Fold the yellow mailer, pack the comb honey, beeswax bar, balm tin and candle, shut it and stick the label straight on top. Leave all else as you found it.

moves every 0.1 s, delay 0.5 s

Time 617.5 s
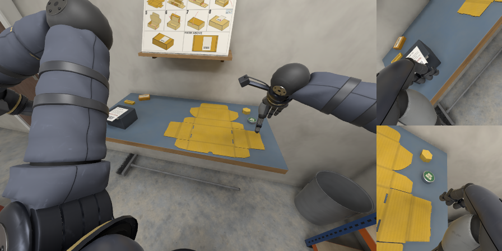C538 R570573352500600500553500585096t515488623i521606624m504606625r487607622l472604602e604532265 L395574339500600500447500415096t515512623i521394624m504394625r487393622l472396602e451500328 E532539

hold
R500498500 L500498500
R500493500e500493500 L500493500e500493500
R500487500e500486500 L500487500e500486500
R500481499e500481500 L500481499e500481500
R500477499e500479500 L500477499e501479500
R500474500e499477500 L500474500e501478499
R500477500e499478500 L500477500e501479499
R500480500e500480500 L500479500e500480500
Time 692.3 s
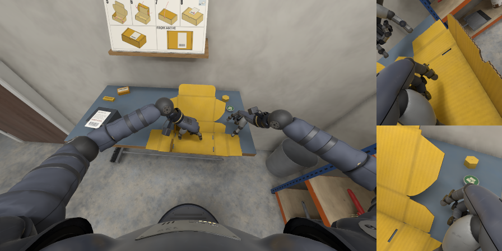C551 R554627352450587497499503600060t515496624i515598626m506544574r490540566l478539559e628582265 L503636340500600500400500505061t515505624i515401625m506456574r490460566l478461559e413594302 E500552

R490505473501503500500 L498512500t499498501
R490503470501503500500
R485502476501503500500 Lt499497501
R477502487i500498500 L498512500
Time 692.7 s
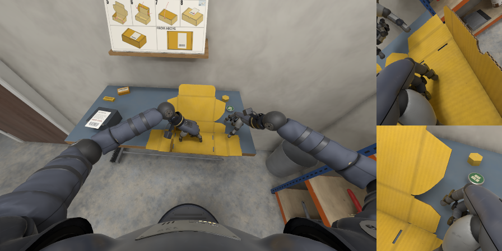C551 R548631350450586497502505600061t515496624i515598625m506544574r490540566l478539559e626585268 L504641341501600500400501505062t516506624i515402625m506456574r490460566l478461559e414597301 E500552

R471502497 Li500498500
R470502502500499500500i501497500 Lt499496501
R485500502500498500500i502497501
R508498500499497500500
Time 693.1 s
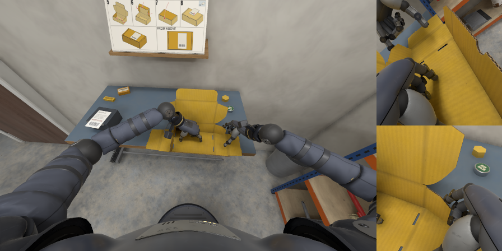C551 R542632339450587501506503600061t515496624i515600625m506544574r490540566l478539559e627587262 L504641341501600500400501505062t515506624i515403625m506456574r490460566l478461559e414597302 E500552

R526497499i502499501 Li500499500
R533497497499498500500i501500500 Lt499494501i500505501m500500499r500500499l501500499
R531498492500496500500i500501500 Lt500489502i501510502m500500497r500500497l501500497
R527499486502493500500 Lt500484502i501514502
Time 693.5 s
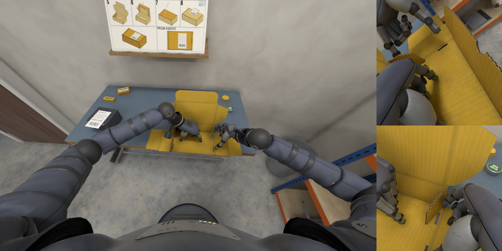C551 R533632338450587501506502600060t515496624i514598625m506544574r490540566l478539559e621594265 L504640341501600500400501505061t515506625i515403626m506456574r490460566l478461559e414596301 E500552

R519501479504493500500i499501500 Lm500500497r500500497l501500497
R509503473504497500500 Lt500483502i501515502m500500497r500500497l500500498
R499504474503502500500 Lm500500497r500500497l500500498
R492504480503507500500 Lm500500497r500500497l500500498
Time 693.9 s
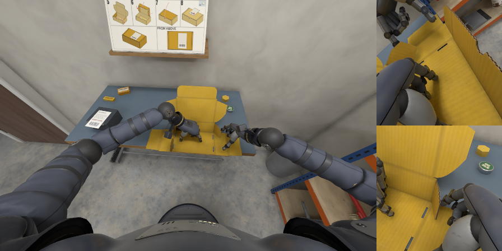C551 R547630335450587498500502600060t515496624i516597626m506544574r490540566l478539559e630583258 L504640341501600500400501505061t516506625i515403626m506456573r490460564l479461558e414596301 E500552

R489504490502512500500e497515493
R488503499502516500500 Lt500487501i501512501m500500497r500499497l500499498
R491502512501514500500
R495502524499507501500 Lt499489501i500510501m500500497l500499498
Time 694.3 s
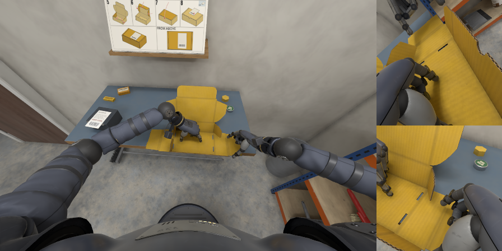C551 R550631324450587501497497600060t515496624i515598626m506544574r490540566l478539559e635572249 L504640341501600500400501505059t516504625i515404626m506456569r490460561l479461555e414596302 E500552

R497501532498503500500 Lt499491501i500509501m500500497r499499498
R496502534497503500500 Lt500494501i501506501m500499498l500499499
R487502528497499500500 Lt500496500i501503500r499498500
R477502517498493500500 Lt500498500i501501500m500500502r500499501l500500501
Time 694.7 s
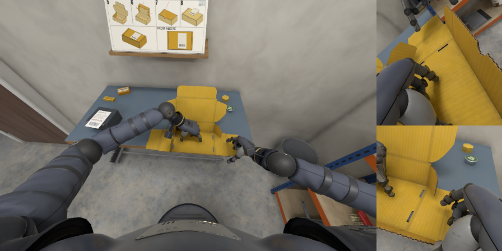C551 R546632323452586514517494598060t515496624i515598626m506544574r490540566l478539559e631583248 L504640341501600500400500505056t516502625i515405626m506456566r490459558l479460553e414596302 E500552

R470501510499491500500t502502501 Lt499499500i500499500m500500503r500500503l501501502
R466501506499493500500 Lt499500500m500501504r500501503l501501503
R465501504t504502501 Li500498500m500500504r500501504l501501503
R464502503t506502501i501500500e475521518 Lt499501500m500500504r500501503l500501503
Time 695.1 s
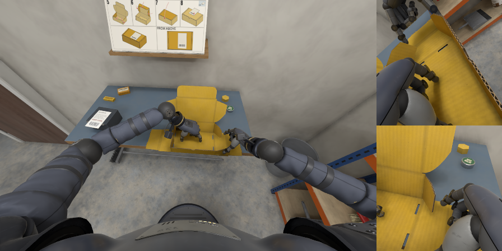C551 R541633337451587511518498598062t513494624i515598626m506544574r490540566l478539559e625591256 L504640341501600500400501505056t516502625i515406626m506455563r490458557l478459551e414596302 E500552

R473502503t505500501 Li500497499m500500503r500501503l500501503
R488501503t503499500i501501500 Lm500500503
Ri501501500 Lt499502500r500500502
R500501501500500501500 Ll501500501
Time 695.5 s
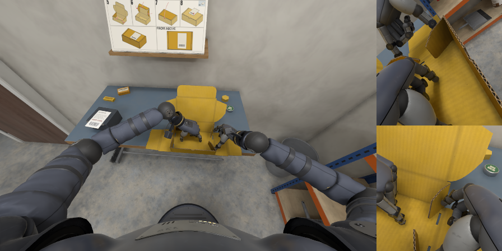C551 R527633338451587506509499600059t514496625i514598625m506544574r490540566l478539559e617599265 L504640341501600500400501505056t516502625i515406626m506456568r490459561l479460555e414596302 E500552

Li500497500m500500501
R500501502t500498499
Rt500492498i501507498 Lr500501501l500500501
R500502503t499489497i500510497 Lm500500501
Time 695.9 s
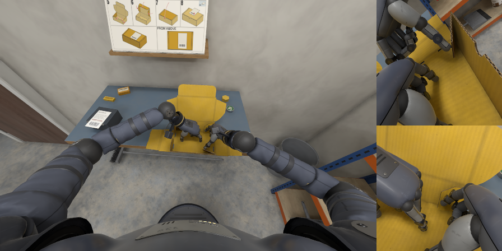C551 R522633339451587506510499600059t517497625i515598626m506544574r490540566l478539559e612603269 L504640341500600500400500505056t516502625i515406626m506456572r490459563l478461557e414596302 E500552

R500503503t499489497i500510497 Lt499498500i500502500m500500499r500500499l500500499
Rt499492498i500507498 Lt499497500i500504500m500500498r500499498l500499498
Rt499495498 Lm500500497r500500497
Ri500501499 Lt499499500i500503500m500500497r500500497l500499498
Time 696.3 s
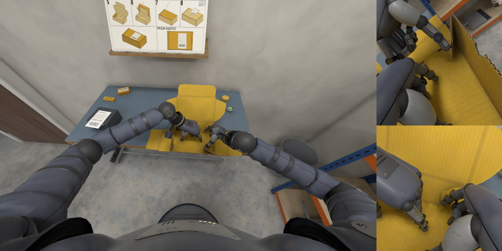C551 R522633339450586506510499600062t517495624i516599625m506544574r490540566l478539559e612603269 L504640341500600500400500505057t516502625i515404626m506456572r490459564l479461558e414596302 E500552

Rt499499499i500500499 Li500502501r500500498
R499501502t499501500i499500500 Lt499500500i500501501m500501500r500499500l501500500
R504500502t499502500i500501499 Lm500500501r500500501
R517497501t499504501i500502499 Lt500501500i501500500m500500502r500500502l501501501
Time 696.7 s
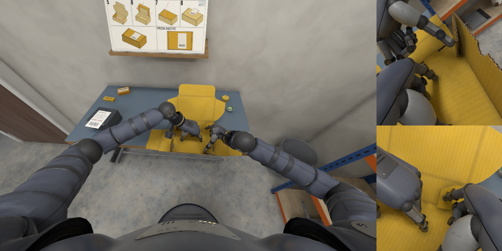C551 R522633339450586506510499600077t516484622i516609622m506544574r490540566l478539559e612603269 L504640341500600500400500505058t515502625i515403625m506456570r490459562l478460557e414596302 E500552

R530495500t499505502 Lm500500502l500501501
R535493499t500505502i500501500 Lr500500502l500500501
R534493499499499500500t501502501i500499500 Lm500500501l500500501
R533493499t501499500i500498501 Li500499500m500500501
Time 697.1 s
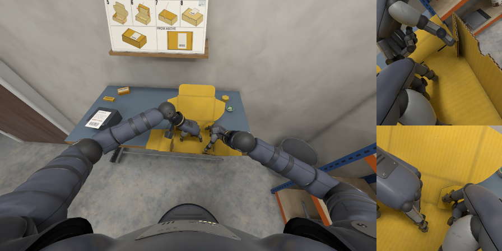C551 R524633339450586506510499600074t515486621i515606623m506544574r490540566l478539559e613603268 L504640341500600500400500505057t515502625i515403626m506456570r490459562l479460556e415596302 E500552

R534493500t500497500 Lr500500501l500500501
R534492499 Lt499502500m500500501
R530493499
R516497501i500499500
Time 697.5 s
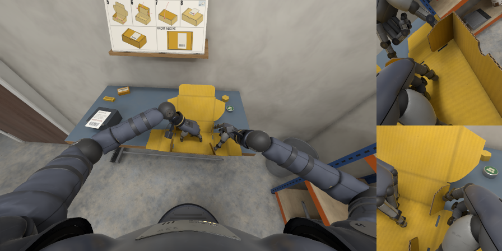C551 R539630338450587505509499600070t515491623i515607623m506544574r490540566l478539559e623592262 L504640341500600500400500505057t516502625i515404626m506457572r490459564l479460557e414596302 E500552

R504500502 Lt499500500i500501500
Lt499497500i500503500m500500499r500500499l501500499
Li500504500m500500497r500500497l501500498
Li500503501
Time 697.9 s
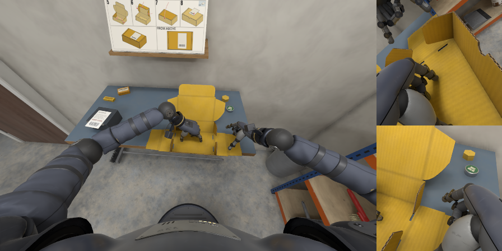C551 R552626337450587505509499600072t515488623i515606624m506544574r490540566l478539559e632578255 L504640341500600500400500505057t516502625i515404626m506457572r490459565l478460558e414596302 E500552

Lt499499500i500502501m500500497l500500498
R499502503 Lm500500499
R500503504 Lt500501500i501501500
R500502503 Li501500500m500500502r500500501l500500501
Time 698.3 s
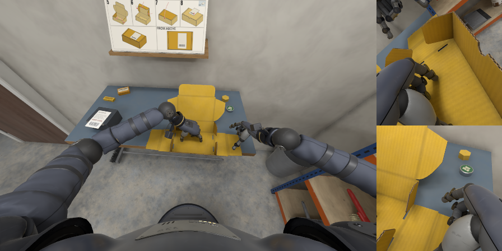C551 R553626337450587505509499600072t515488623i515605624m506544574r490540566l478539559e633577254 L504640341500600500400500505057t515502625i515403625m506457571r490459563l479460557e414596302 E500552

hold
Lm500500502r500500502l500500502
Lt499501500
Li500499500m500500501
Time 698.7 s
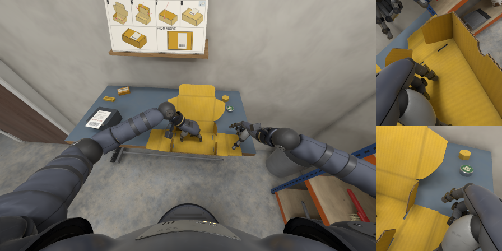C551 R553626337450587505509499600072t515488623i515605623m506544574r490540566l478539559e632578254 L504640341500600500400500505057t515502625i515403626m506457569r490460562l479460556e414596302 E500552

Lm500500501r500500501
Lm500500501l501500501
hold
Rt500498499i500503499m500500502
Rt500492496i501510495m499507517r500499506l501499503
Rt499484492i503516491m498534538r498514535l501500520
Rt500480487i505522485m498564536r496553548l496527543
Rt499485488i504514489m499575515r497583531l489568534
Rt500491491i503508493m500551498r500569506l490580505
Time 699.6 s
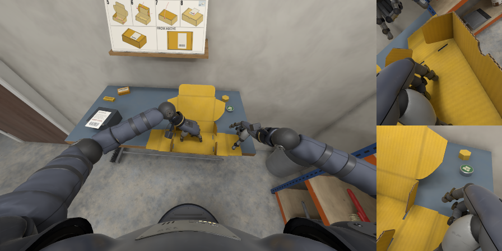C551 R553626337450587505509499600072t515488623i515605623m506544574r490540566l478539559e632578254 L504640341500600500400500505057t516502625i515403626m506457572r490460564l479461558e414596302 E500552

Rt500494494i501502497m500523494r501540489l493555484
Rm500510496r501515493l501521485
Rr500508495l501508491 Li500500499
R499502504499499505500m500503498r500504498 Lt499498500i500503500m500500499r500500499l500500499
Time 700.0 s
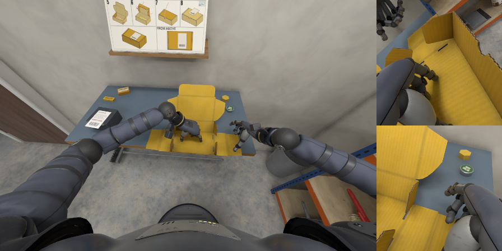C551 R553626337450587505509499600096t515470613i520628610m504604616r487588616l474566604e632578254 L504640341500600500400500505057t516502625i515403626m506457572r490460565l479460558e414596302 E500552

R498504507499497512500l500503496 Lm500500498r500500498l500500498
R497506509499496515500 Lt499499500i500502501
R497507510499496515500 Lt499500500i500501500
R497506510499497515500
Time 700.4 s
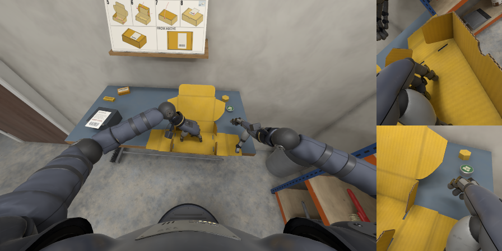C551 R553626337450587505509499600096t515464607i521629607m504629610r488628606l469621588e632578254 L504640341500600500400500505057t516502625i515403626m506457572r490460565l479460558e414596302 E500552

R498506510499497515500
R499507510499497514500 Lt499501500i500500501m500500501r500500501l500500501
R500507510500497514500
R499507509500497514500 Lm500500502
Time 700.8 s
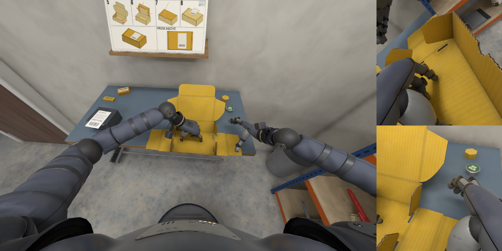C551 R551628340434575501503502600096t515464607i521629607m504630608r488631604l469625583e633577255 L504640341500600500400500505057t515502625i515403626m506457570r490460563l479460557e414596302 E500552

R498507509499497515500 Lr500500501l500500501
R496507508499497516500 Lt500496500i501505500m500500499r499500500l501500500
R492506507500497516500 Lt500492501i501509501m500500497r500500497l500500498
R488505506500496514500 Ll501500498
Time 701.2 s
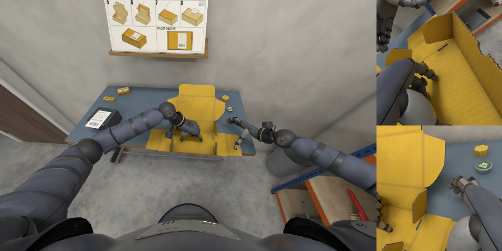C551 R550630343421561497499503600096t515464607i521629607m504630608r488631604l469625583e631580256 L504640341500600500400500505057t515502625i515403626m506457571r490460563l479460557e414596302 E500552

R483507507500495508500 Lt499494501i500506501m500500497l501500498
R478508508500494502500 Lt499497501i500504501m500500497r500500497l500499498
R478505507500489499500 Lt499498500i500503500r499499498
R482503504502488499500 Lt499499500i500502500r499499499
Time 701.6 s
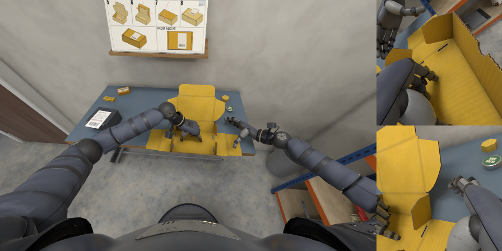C551 R548631346409541493493503600096t515464607i521630607m504630608r488631604l469625583e623596254 L504640341500600500400500505057t516502625i515403626m506457571r490460564l479460558e414596302 E500552

R486503496504494499500 Lt500499500m500500501r500499501l500500501
R489505487506501499500 Lt499500500i500501500m500500502r500500502
R491506481508506499500 Lt499500500m500500503r500500502l501501502
R491505480509509499500 Lr500500502
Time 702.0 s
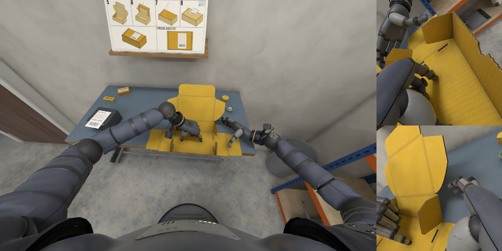C551 R540634348406531484484501599096t515464607i521630607m504630608r488631604l469625583e615604261 L504640341500600500400500505057t515502625i515403626m506457567r490460560l479460555e414596302 E500552

R491504483508510500500 Lt499501500i500500501m500500502r500500502l501501502
R490504487506511501500 Lm500500502
R488504494502513504500 Lm500500502r500500502l500500501
R489502499499513506500i501499502 Ll500500501
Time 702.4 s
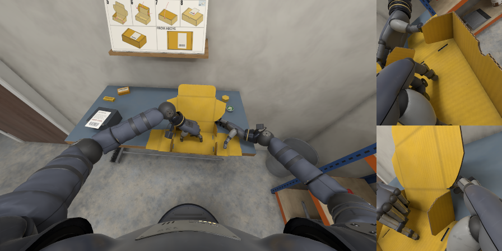C551 R534635343408534483480492598096t515464607i521630607m504630608r488631604l469625583e614606256 L504640341500600500400500505058t516502625i515403625m506457569r490459561l478460555e414596302 E500552

R491498502495510508500 Lt500496500i501504500r499500500l500500499
R492494502491507510500t501500500i500498502 Lt500493501i501508501m500500497r500500497l500500498
R492492503488506511500t505500500 Lt501491501
R493493503488505510500t508500500 Lt502493501i500504500m500500497r500500497l501499498
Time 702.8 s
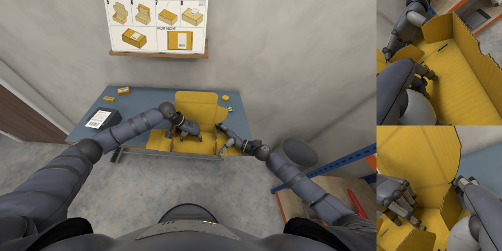C551 R531636338406535501495483598096t515464607i521631606m504630608r488631604l469625583e611611244 L504640341500600500400500505057t515502625i515403626m506457571r490459563l479461557e414596302 E500552

R494498503493503506500t509500501l500501499 Lt502495501i500502500m500500497r500500497l501499498
R495505502t509500501i500500499l499501499 Lt502496501i500501500r500499498l500499498
R495511501t510500501 Lt502496501i500499500m500500499r500499500
R495514501t510500501e494506499 Lt502497501m500500502r500500502l500500501
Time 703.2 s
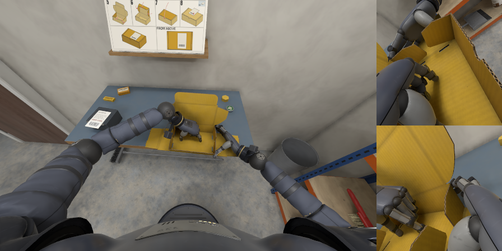C551 R528635338403524511509493599096t509464606i521630608m504630608r488631604l469625583e611612241 L504640341501600500400501505059t513504624i515405626m506457570r490459562l479461556e414597301 E500552

R495513502t508500501l499500501 Li500498500m500500503l501501502
R495512502t507501501 Lt503498501m500500503r500501502l501501503
Rl499499502 Lm500500502r500500502
Rt503501500 Lt503499500m500500502r500500502l500500502
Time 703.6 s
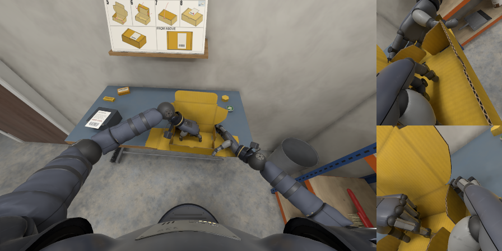C551 R527633339402518512512499599096t512463606i521629607m504630608r488631604l469626582e610612242 L504640341501600500400501505059t513505624i515406626m506457567r490459559l479459554e414597302 E500552

Ri500500501 Lt503497501i501499500
R496505501t502501501 Lt503496501i501500500m500499500l500500499
R498500501t501502502l498499501 Lt503497501m500500499r500500499
R499498499494499506500 Lt503496501
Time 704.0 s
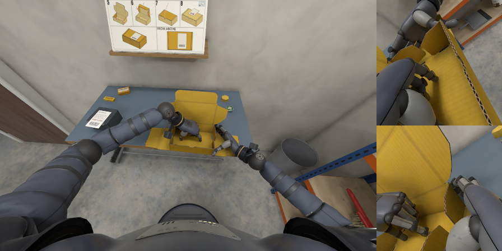C551 R528634339403521512511496599096t518463606i521630606m504630608r488631604l470626582e611611243 L504640341501600501400501505058t512505624i514406626m506457570r490459562l479461557e414597302 E500552

R500499497495496505500t502502501 Lt502497501
R500504498497497503500 Li500499500
R500509499i500498501 Lt502498500l500500501
R499511500t499501501 Lt502497500i500501500
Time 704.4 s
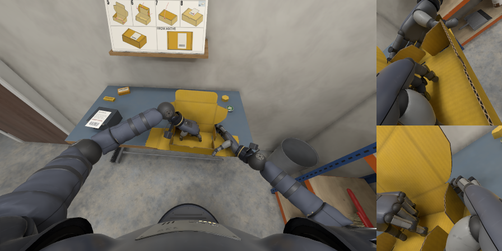C551 R528634338403521512511498599096t516463606i521630607m504630608r488631604l470625583e612611242 L504640341501600500400501505059t513505624i515406626m506456571r490459563l479460556e414596301 E500552

R499513500t498500501 Lt502495500i500502500l501500500
R499513500t498500500i500498501 L499513498499499501500t502496501i500502500m500500499r500500499l500500499e498501498
R500513501t498500500l498499501 L500512496499498501500t503497501i501501500
R500512501t498500500 L500512494499497501500t504498501i501500500
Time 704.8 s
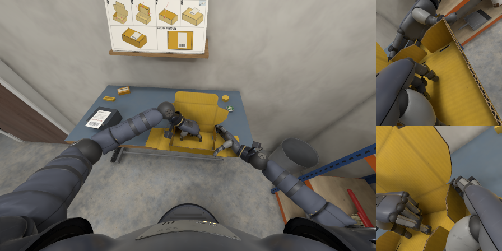C551 R528633337402518508508499600096t518464606i521631607m504630608r488631604l470625583e612611242 L504640341501600500400501505058t513504625i515405626m506457570r490459563l479461556e414596302 E500552

Rl497499501 L501512493498497501500i501499500m500500501l501500500
Rt498501500 L500512495t506498501r500500501l501500501
Ri500498502l497499501 L500512498t506498501i502498500m500500502r500500502
L499512500l500500502
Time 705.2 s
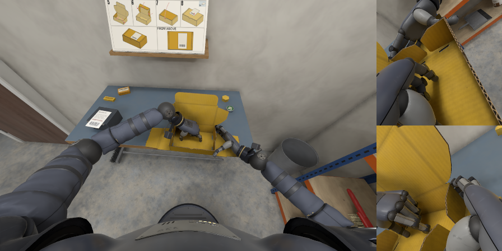C551 R528634337402520508508497600096t517464606i521630607m504630608r488631604l470625583e611611242 L504641341501600501400501504059t511504624i514405626m506457570r490459562l479461556e414596302 E500552

Rl496499502
Rl496498502 Lt505498501m500500501r500500501
Rt500500501i499498501l496497503 L499512500499500501500
Rl496496504 Lm500500501
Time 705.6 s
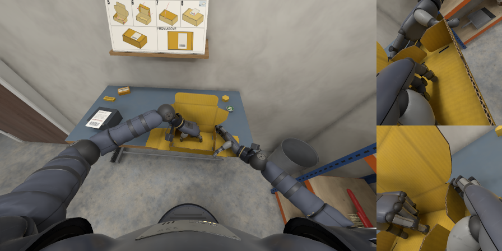C551 R528634337403521509508497600096t515464606i521630607m504630608r488631604l471623585e612611242 L504641339501600501400501501060t509505624i513404625m506457571r490459563l479461557e413596301 E500552

Lt499500500i500501501
Ri500499501 Lt499500500i500486496
Rl495497504 Lt500500499i501486496
Rl495496505 Lt501500500i503486495m500500499
Rt501500500i500499500 Li502488495
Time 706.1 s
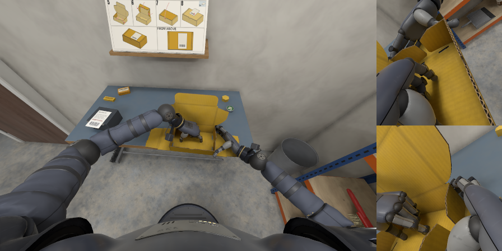C551 R528634337403521509508496600096t514464606i521629607m504630608r488631604l471622586e612611242 L504641340501600501400501501061t512506624i514403625m506457572r490459564l479461558e413596301 E500552

Rl495495505 Li500489494
Ri500500499l494496504 Li499490494
Ri500501500
hold
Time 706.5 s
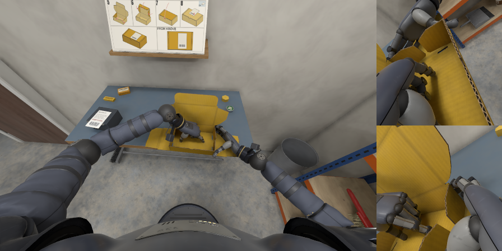C551 R528634338403521509508496600096t514464607i521629608m504630608r488631604l471621587e611611242 L504641339499600501400499501071t510508623i515388621m506457572r490459564l479461558e413596302 E500552

Li499494497
hold
Rt501500499l493497503 Li500495496
Li500492494
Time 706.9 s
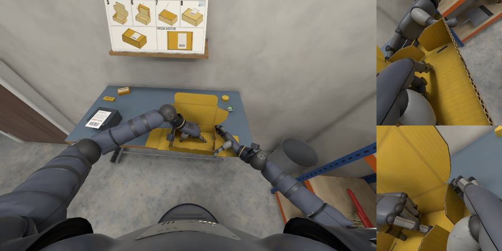C551 R528634338403521509508496600096t515464607i521630607m504630608r488631604l472620588e611611242 L504641339498600501400498501074t510508623i515380617m506457572r490459564l479461558e414596302 E500552

hold
Rl492497504
L494501504499503498500
Rl492496504 L491491507499506498500
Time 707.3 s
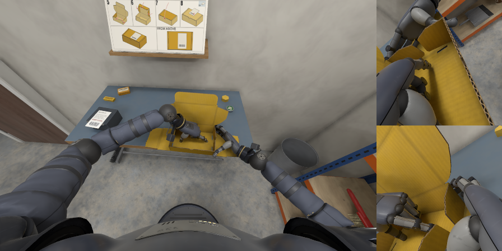C551 R528634338403521509508496600096t515463606i521630607m504630608r488631604l472620588e611611242 L504641339498600501400498501077t510508623i514375613m506457572r490459564l479461558e414596302 E500552

Rt500500501i500499500 L493476508499506498500
Rt500501501l492497503 L497464505499504498500i504499500
Rl492498502 L500458503i507499500
Rt500501501 L499457502i508499500
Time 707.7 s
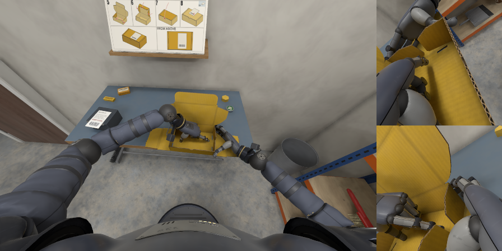C551 R529634338403521509508496600096t516463605i521630607m504630608r488631604l472621588e611611242 L503640339498600500400498504079t511506624i514369609m506457572r490459564l479461558e413596302 E500552

Rl492498502 L489468495500498500500
Ri500499501 L477484485500495500500i503499500
L466497478500493500500i502500500
Rt499500500l492498502 L461504473500491499500
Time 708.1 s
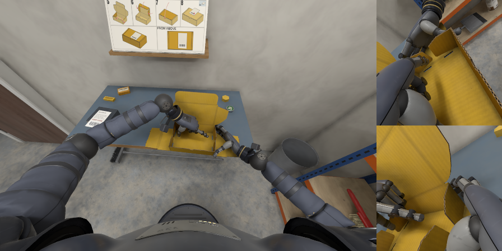C551 R529634337403521509508497600096t515463606i521630607m504630608r488631604l472620588e612611242 L502624341500600500400500509079t512506624i520368609m506457572r490459564l479461558e412590305 E500552

L460507471499490499500i501498498
L460509471499489499500e454492458
L461511471500487499500
L461513471500486498500
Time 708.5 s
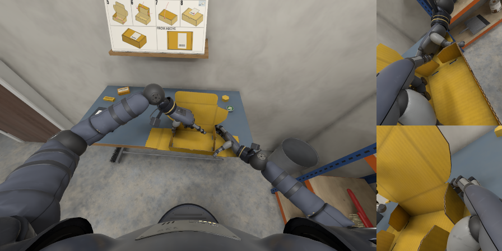C551 R529634337403521509508497600096t515464606i521630607m504630608r488631604l472620588e612611242 L490617333501600501400501500079t512506624i524368609m506457572r490459564l479461558e401587300 E500552

Ri500498501 L461518474500485498500
L462523478500484499500
L463528483500484499500
L464533489500484498500
